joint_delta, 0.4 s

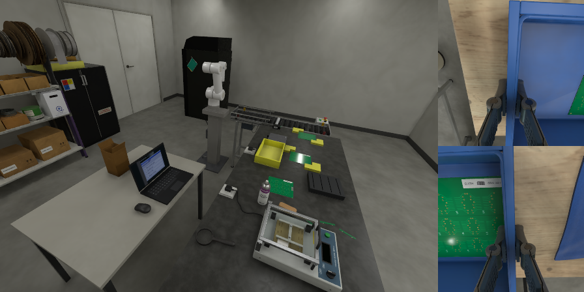R joints 97 35 -92 89 -87 89 -125, 546 -158 950, 0 2 -100, -1 -100 -2, 8. L joints 108 29 -110 85 105 -78 52, 557 135 946, 0 -2 -100, -2 -100 2, 8. Torso joints 328. Base. Camera -252 1054 1706, -80 -32 -52, -40 92 5

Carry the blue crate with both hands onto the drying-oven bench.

R502496496498495505498539 L501495497497497493502540 B500500500
